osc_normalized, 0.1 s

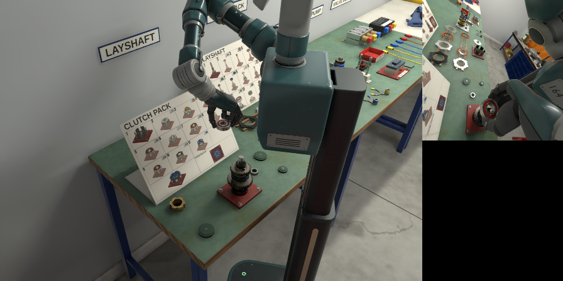R 229 -88 266, 0 -1 -100, -91 -42 0, 40, tips 15 19 124, 24 74 126, 7 74 125, -10 43 56, -22 42 51. Base. Camera 76 824 930, 16 -77 -62, -98 -20 -1

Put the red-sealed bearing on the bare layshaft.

[-0.100, 0.068, -0.073, -0.007, -0.002, 0.006, 0.48, 0.000, 0.000, 0.000, 0.000, 0.000, 0.000, 0.000, 0.000, 0.000, 0.000, 0.000, 0.000, 0.000, 0.000, 0.000, 0.000, 0.000, 0.000]
